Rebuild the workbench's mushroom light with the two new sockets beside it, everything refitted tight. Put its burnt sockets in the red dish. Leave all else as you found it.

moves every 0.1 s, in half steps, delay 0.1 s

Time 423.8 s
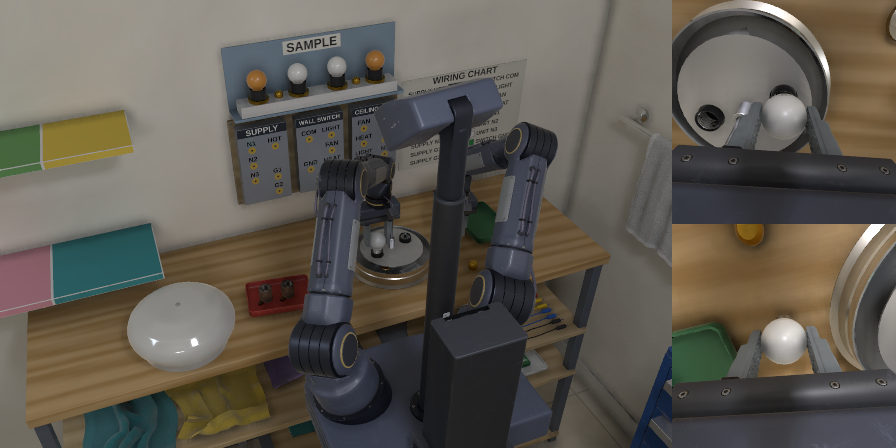C535 R569781633499600500403499475046e597677575 L514770611500600500401500489046e492678543

L500504498500622500500
L500504498500620500500
L500504498500618500500
L500504498500618500500
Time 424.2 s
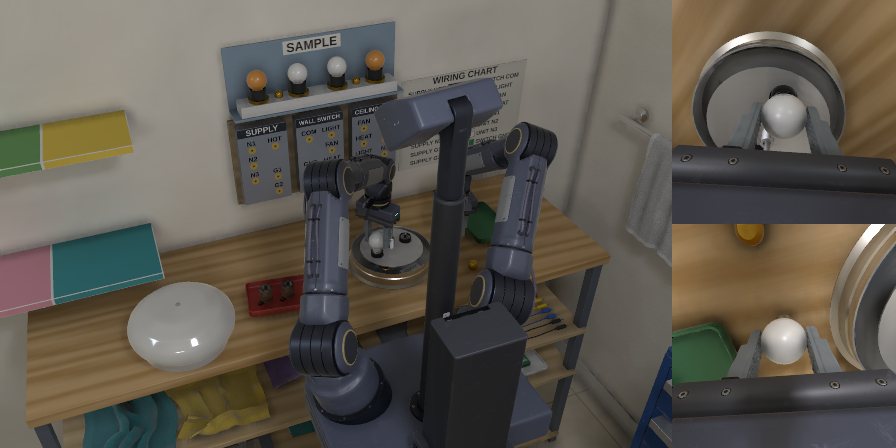C535 R569781633499600500403499475046e597677575 L514770611500600500429499570046e485680545

L500504498500620500500
L500504498500620500500
L500504498500622500500
L499504496500620500500
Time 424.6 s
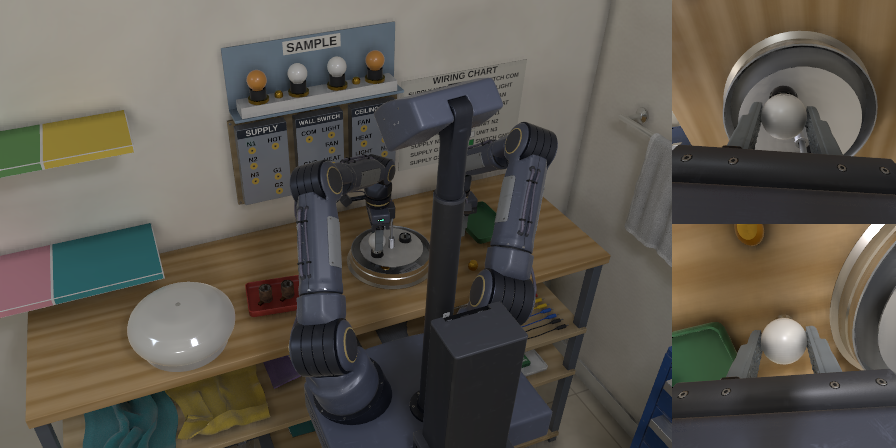C535 R569781633499600500403499475046e597677575 L514770611500600500509500600046e478683547

L499504496500620500500
L500502498500620500500
L500502498498622500500
L499502496498612500510
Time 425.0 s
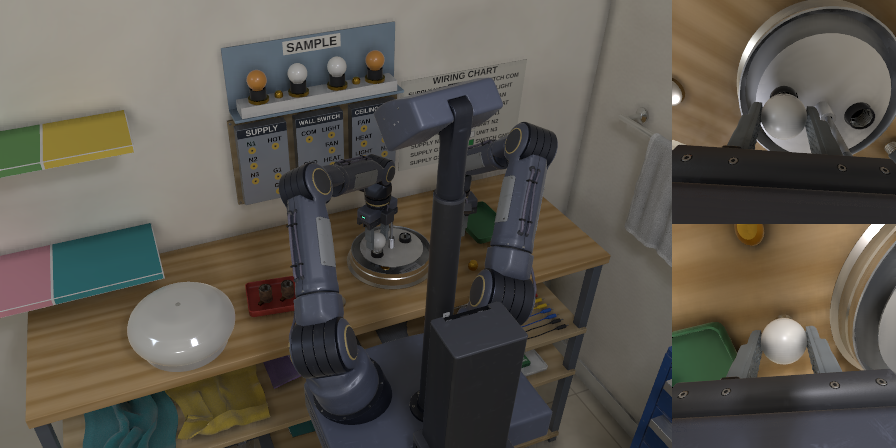C535 R569781633499600500403499475046e597677575 L514770611500600500584500555046e472686549

L500502498500566498500
L500502498500512500500
L500502498500452500500
L500500498500404500500
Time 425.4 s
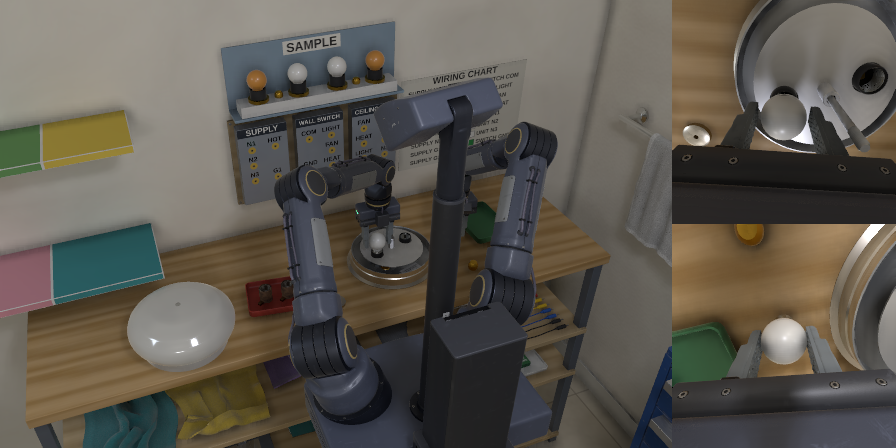C535 R569781633499600500403499475046e597677574 L514771611500600500590500543056e472687550

L499496496500384500500
L497498497502384500500
L498498499502384500500
L500498498500380500500
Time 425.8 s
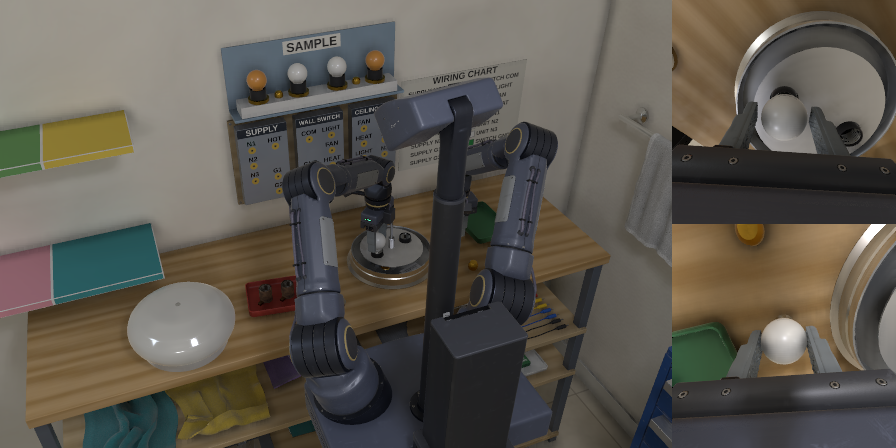C535 R569781633499600500403499475046e597677574 L514771611500600500525500597056e477683548

L500498498500378500500
L500498498500380500500
L499498496500380500500
L497498497500384500500
